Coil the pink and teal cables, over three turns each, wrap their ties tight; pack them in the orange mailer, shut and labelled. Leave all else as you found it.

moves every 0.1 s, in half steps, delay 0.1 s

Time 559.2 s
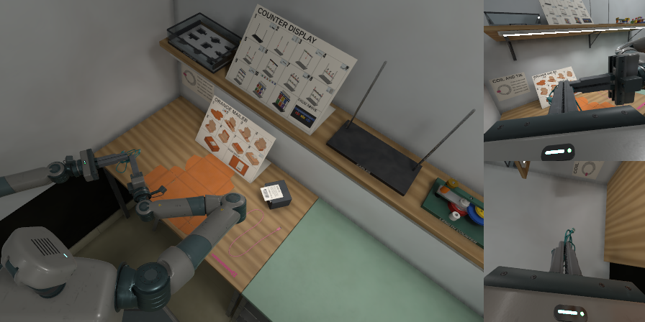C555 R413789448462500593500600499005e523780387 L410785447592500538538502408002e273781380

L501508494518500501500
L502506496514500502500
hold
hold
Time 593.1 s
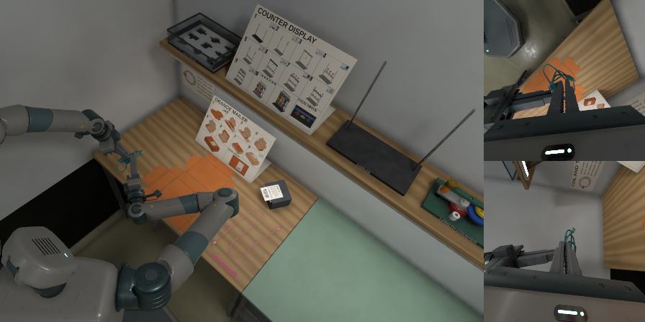C555 R414788448474500596499600500005e515779393 L406789449521597515474491596005e344676384

L502492486489498521500
hold
hold
hold
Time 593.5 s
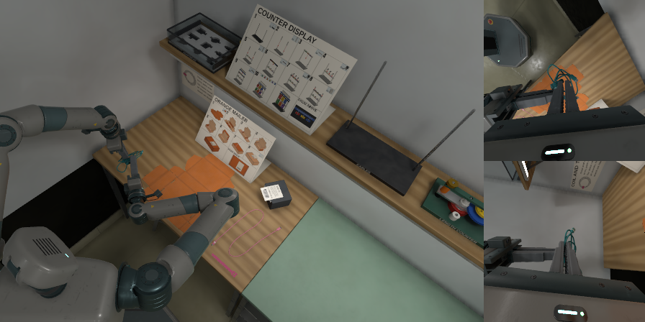C555 R414788448474500596499600500005e515779393 L407788448509599509473493596005e354677384

hold
hold
hold
R498498497503498500500 L498500494492498499506e487524523
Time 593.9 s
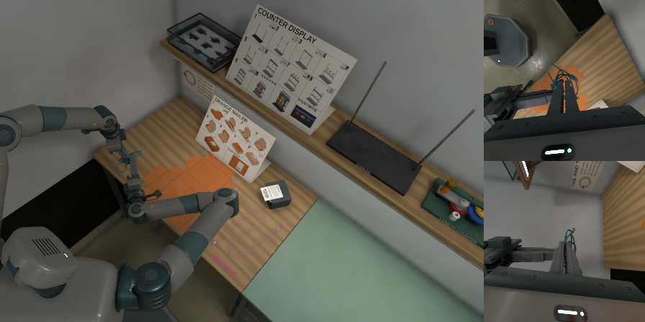C555 R414788448474500596499600500005e515779393 L407788448509599509473494596005e354677384

R496498495506494501500 L498500491480494498500e472542539
R495498494506492501500 L497500487472492497500e461558551
R495498494506490501500 L497500487471492495504e461566554
R497498492506490501500 L497500487469492493500e458572553
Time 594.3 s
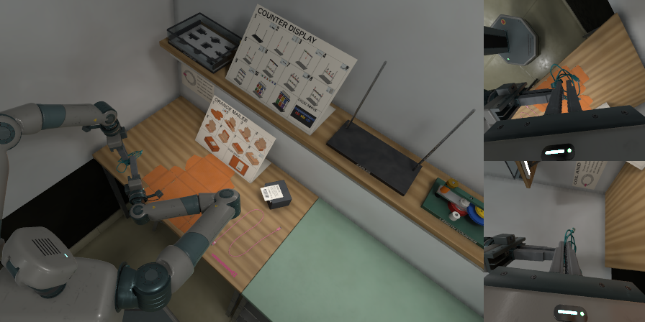C555 R414788447471498596499600502005e517779392 L407788446510600498470505595015e351682388

R497498492507490502500 L499500486470492491500e457576552
R497496492507490502500 L499500486469490489500
R497498492507490502500 L498502484467490487504
R497496492507490502500 L499502486466492486500
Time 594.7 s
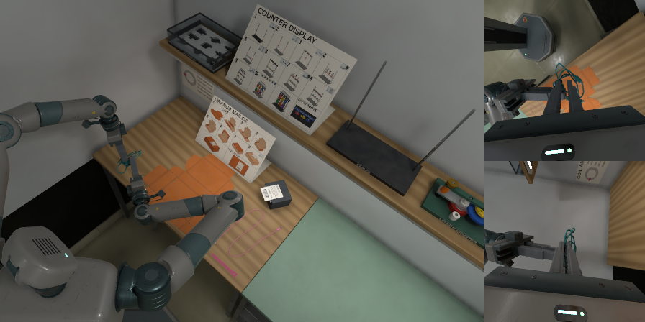C555 R414788446465494594498600506005e520779389 L407788444515597481466524591019e343693396

R497498492505490504500 L501502484466494483500
R497498492507488502500 L501500484467496480500
R497496492508488504500 L499500483467496480503
R497496492508488504500 L499500483467498477500
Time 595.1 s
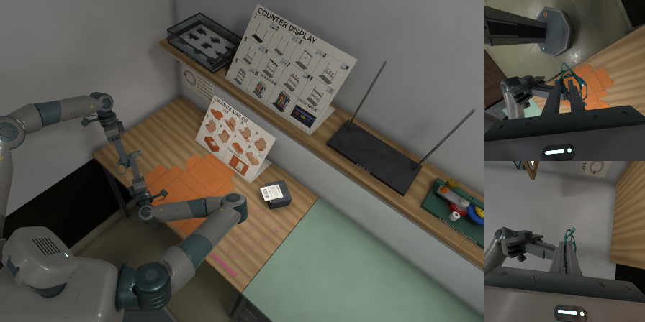C555 R414788446459490591496600509005e523779387 L407789442525589462466545583022e340703402

R495496491508488504500 L501502484469498476500
R495496491508488504500 L501502484468498475500
R495496491507488502500 L501502484470498475500
R497498492505490504500e514494492 L501502484470498475500
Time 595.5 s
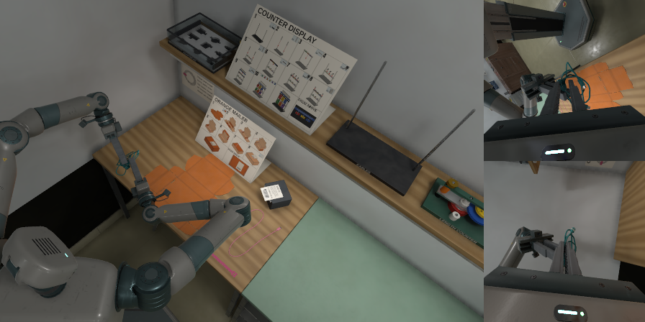C555 R413788445454485587493599513005e527780384 L408789440537576446473564572022e337715406

R497498492505490504500 L501500484473498475500
R497498492505490504500 L501500484475498474500
R497496492505490504500 L501500484476496473500
R497498492505490504500 L501502484476496476500
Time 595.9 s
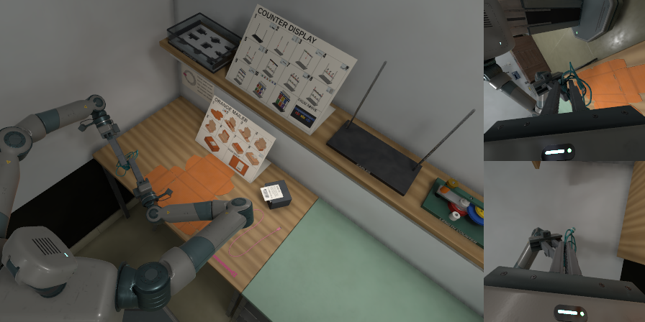C555 R413788444449482584490598515005e529779382 L408790438548560436483578560022e334727409

R497498492505490504500 L501500484477494477500
R497498492505490504500 L502500486477494480500
R497496492505492504500 L502498486478492482500
R497496492505492504500 L505500484478492482500
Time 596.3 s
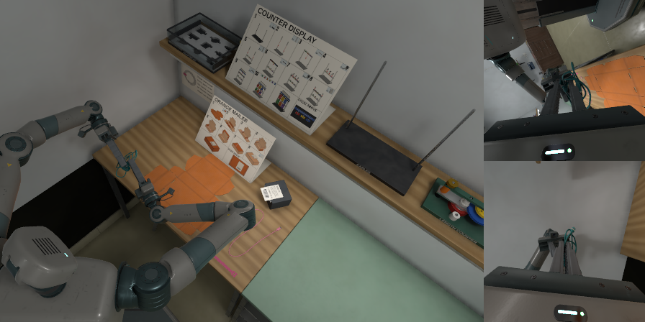C555 R413788443444479580487598517005e531780380 L409790436557543430492587548022e330736410

R498496494505492504500 L505500484479492483500
L505500486485494487500
hold
R498498497
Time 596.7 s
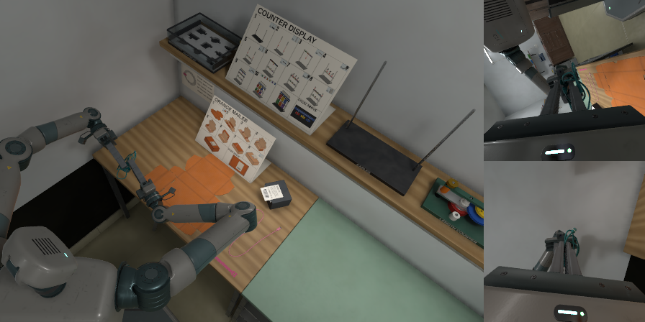C555 R413788442441476577485597519005e533780379 L409790434563530429498593537022e327743411

hold
hold
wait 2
R496496498
hold
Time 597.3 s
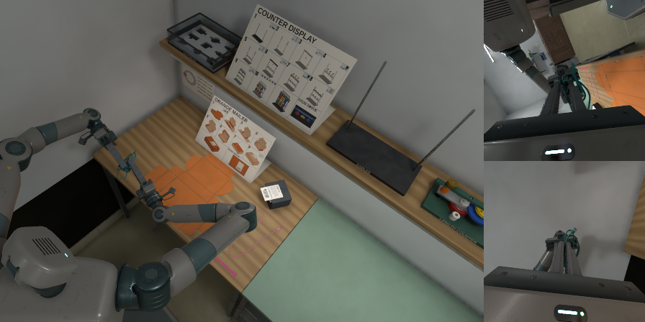C555 R412788442441476577485597519005e533780379 L410790434564529429498593537022e327744411

hold
R496496498
hold
hold
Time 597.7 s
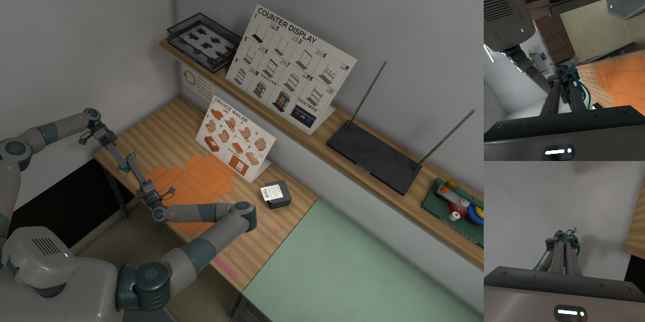C555 R412788442441476577485597519005e532780379 L410790434564529429498593537022e327744411

hold
L495498496
L490496497
L487496500
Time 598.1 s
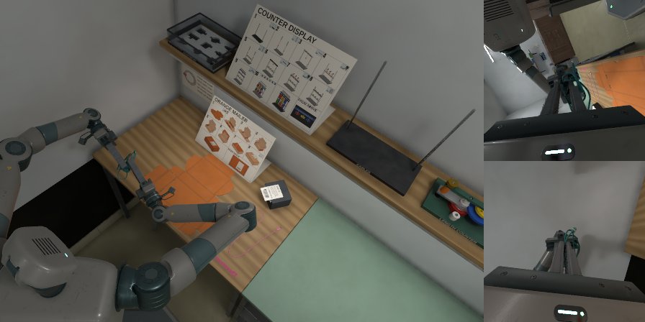C555 R412787442441476577485597519005e532780379 L410790434564529429498593537022e327744411

L487496503
L486496505
L488494507
L489494506
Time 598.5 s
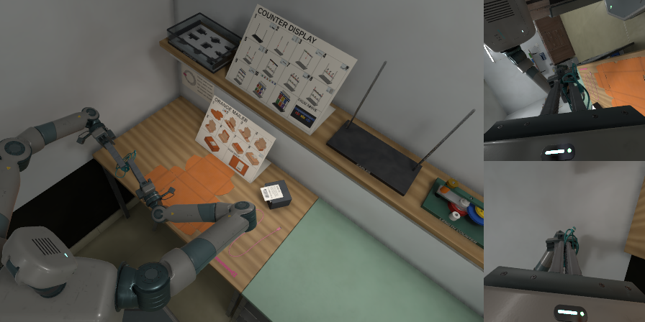C555 R412787442441476577485597519005e532780379 L408790435564529429498593537022e326744410

L491494507
hold
hold
hold
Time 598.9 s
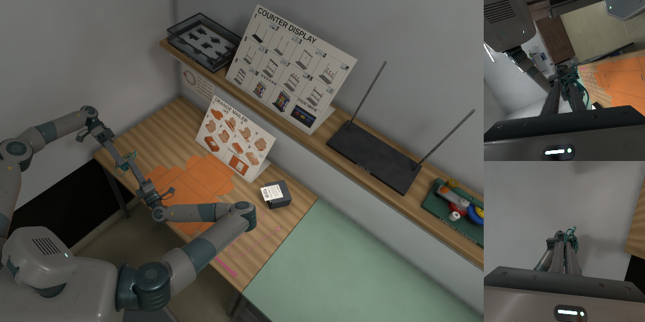C555 R412787442441476577485597519005e532780379 L406789437564529429498593537022e327745411

hold
hold
hold
hold
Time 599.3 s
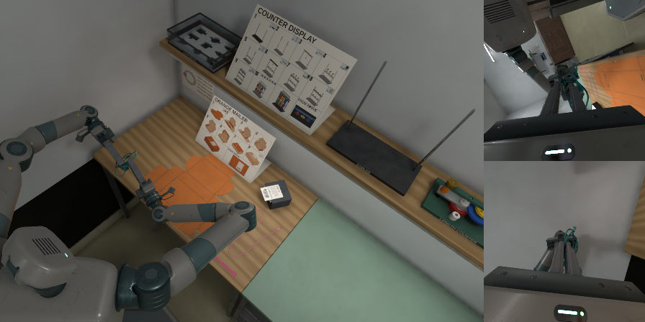C555 R412787442441476577485597519005e532780379 L406789437564529429498593537022e327745411

L494498499506500505500
L493496501511500511500
L492492503519498521500
L493488501521496530500
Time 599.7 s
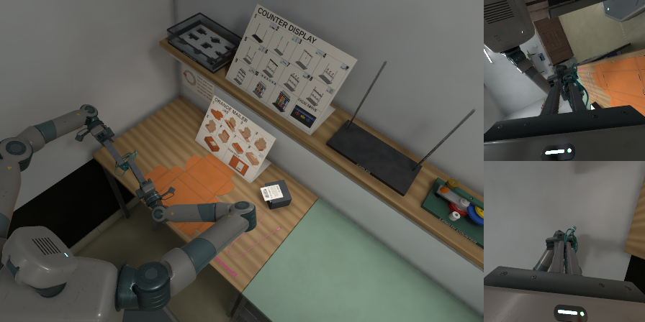C555 R412787442441476577485597519005e532780379 L406789437563533430496592539022e327743411

L494484499523494536500
L495480496524492537500
L493478498524490537500e501400479
L490476497525488536500e504398476
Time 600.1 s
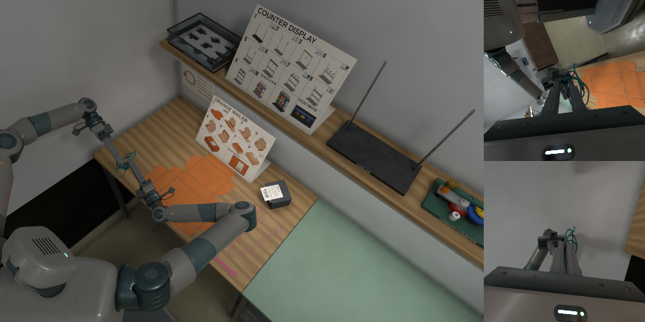C555 R412787442441476577485597519005e532780379 L405787438557553437478584550022e325729409

L489474499524488534500
L489474499523488533500
L492482499516492523500
hold
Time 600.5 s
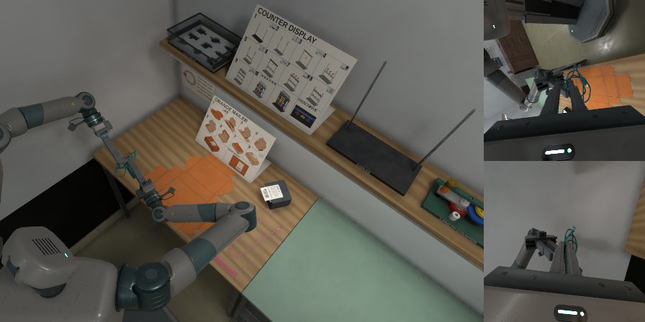C555 R412787442441476577485597519005e532780379 L404783438548572450458569559022e325711404

hold
hold
hold
hold
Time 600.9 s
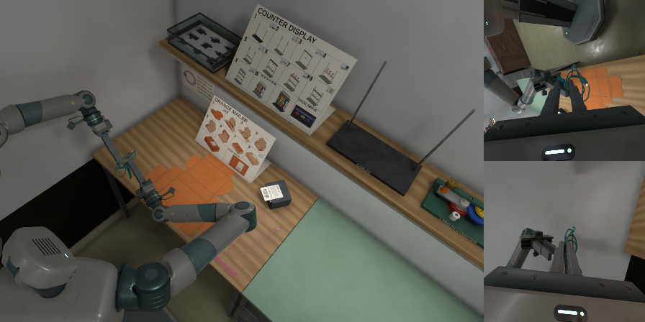C555 R412787442441476577485597519005e532780379 L404782438545576453453565561022e326707402

hold
hold
hold
hold
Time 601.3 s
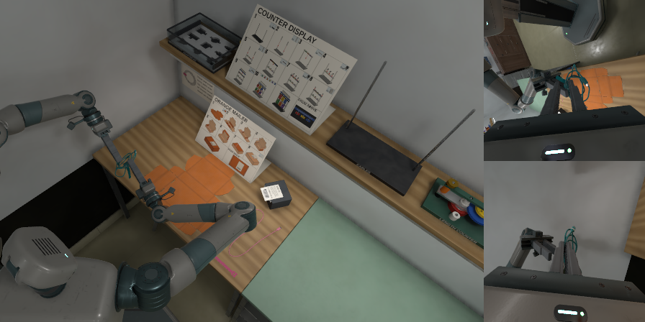C555 R412787442441476577485597519005e532780379 L404782438545576453454565561022e326707402

L492490486519514485500
L486482475539528472500
L481478466556538461500
L480478462561542458500
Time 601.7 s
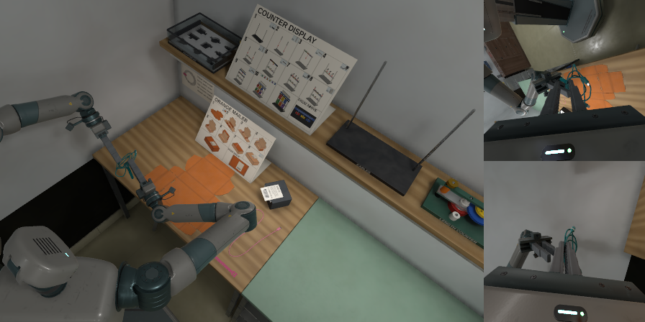C555 R412788443441476577485597519005e532780379 L403782437547577457462562569022e321705400

L484484459564542458500
L489488460566542458500
L492496461570542460500
L496498460572542462500
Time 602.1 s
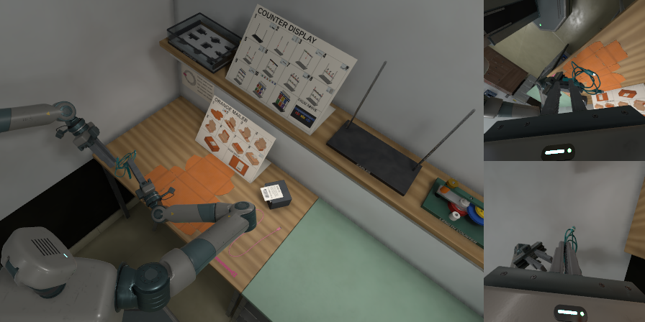C555 R412787442441476577485597519005e532780379 L400779430558577473496536593022e301703393

L499504460575540462500
L503506462577538463500
L507512467580536463500
L509516470581532464500
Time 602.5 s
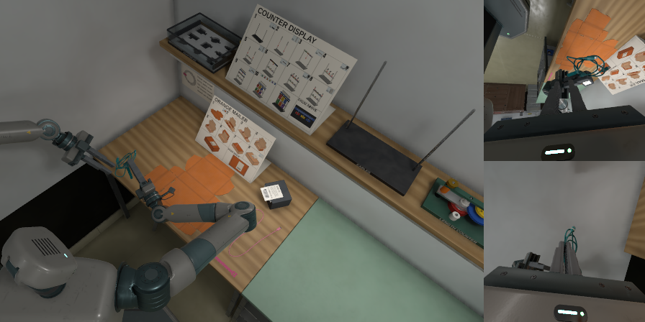C555 R412787442441476577485597519005e532780379 L400780424571570491523490597022e283710386

L513520475584528465500
L517524479587524468500
L519526485589520468500
L521526488591516470500
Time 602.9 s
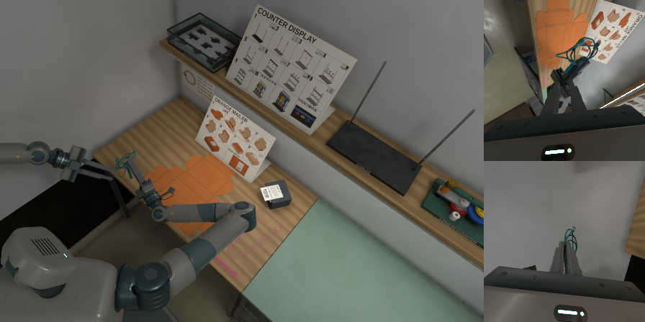C555 R412787442441476577485597519005e532780379 L402783420584554508531440574022e271722381

L523526494591510470500e502550516
L524526499592504469500e511568527
L525528506592496471500e516604533
L521526511589492474500e521618534
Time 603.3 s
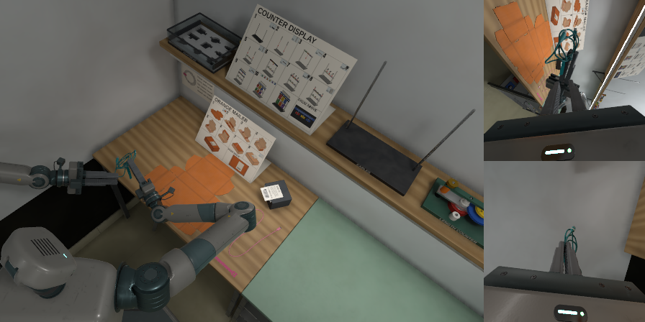C555 R412787442441476577485597519005e532780379 L406788419593528524521407529022e270730383

L513516510562492482500
L505506504533494490500
hold
hold
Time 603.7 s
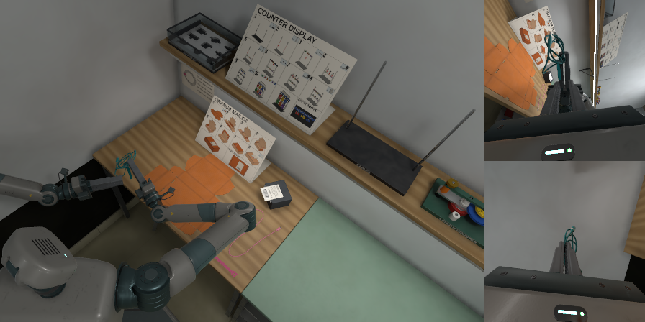C555 R412788443441476577485597519005e532780379 L408792421594504535508401490022e273746387

hold
hold
hold
L502498499
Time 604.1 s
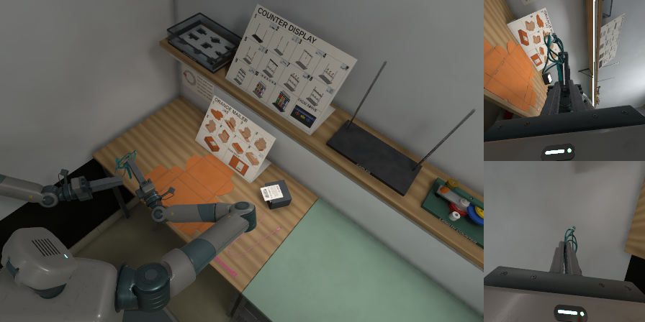C555 R412787442441476577485597519005e532780379 L408792421593504535508401489022e273746387

L503498500
hold
hold
R500498497
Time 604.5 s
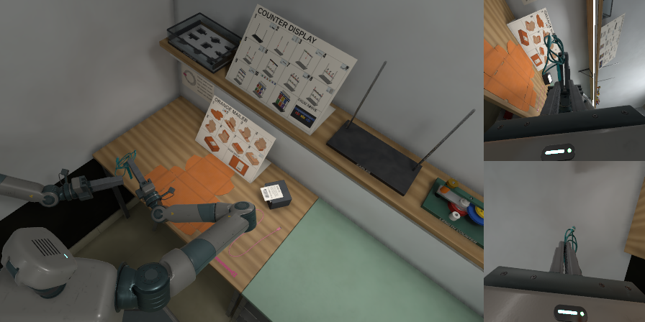C555 R412787442441476577485597519005e532780379 L409792421593504535508401489022e273746387

hold
hold
L511506501508492504500e517514512
L522512506515482506500e530524525
L531520511522474508500e545540536
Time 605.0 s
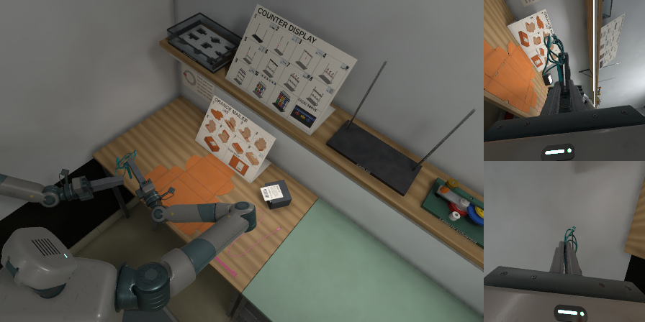C555 R412787442441476577485597519005e532780379 L410792422593504538509401487022e274746387

L533522513520472510500e555544538
L532516515516480508500
L531508514
L525502513
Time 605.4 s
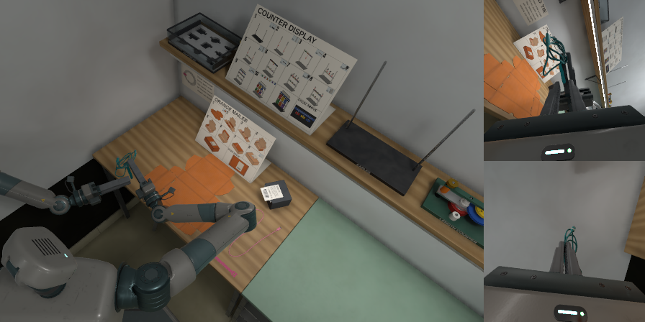C555 R412787442441476577485597519005e532780379 L415796424586503550516404478022e282753393

L520498510
hold
L504498502
hold
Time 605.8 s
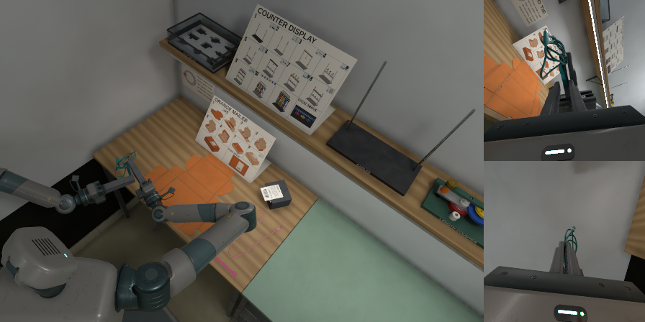C555 R412788442441476577485597519005e532780379 L419796426586503551517404478022e286754396

L500498497500500500487
hold
hold
hold
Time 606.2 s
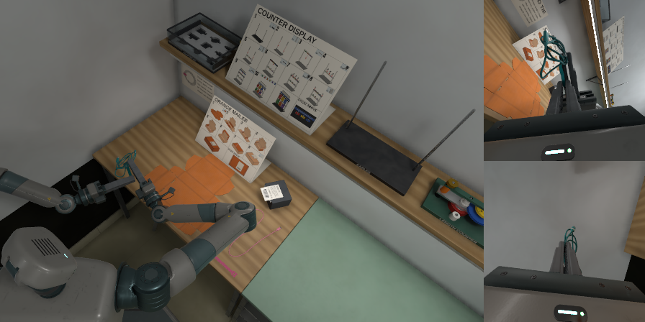C555 R412787442441476577485597519005e532780379 L419796426586503551517404478008e286754396

hold
hold
L499498498
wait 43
L500498497500500500495
hold
hold
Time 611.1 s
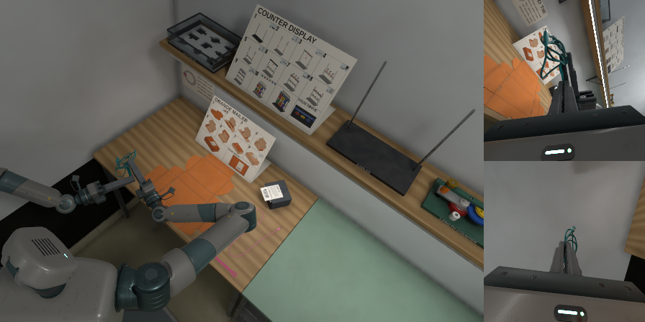C555 R412787442441476577485597519005e532780379 L419796426586503551517404478002e286753396

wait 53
L498498497
hold
hold
L501490494488500491500
L502480493479500483500
